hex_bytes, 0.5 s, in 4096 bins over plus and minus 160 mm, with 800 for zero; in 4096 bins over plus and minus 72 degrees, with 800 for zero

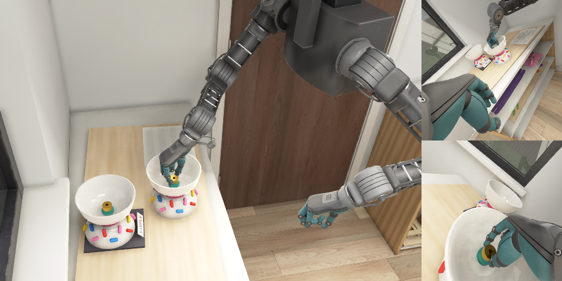R -79 1054 1095, 0 100 0, -89 0 -45, 5, tips 2 31 125, 28 58 125, 7 45 69, -10 41 62. L 340 971 846, 0 100 0, 97 0 -23, 30, tips 15 -25 124, 23 -69 126, 6 -69 125, -10 -40 66. Base. Camera 1183, 3 63 78, 100 -4 0

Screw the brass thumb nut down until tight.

800800800800800800FFF8338217CC7DD80B7EF800800800800800800800800800800800800B03800800800800800800800800800800800800800800800
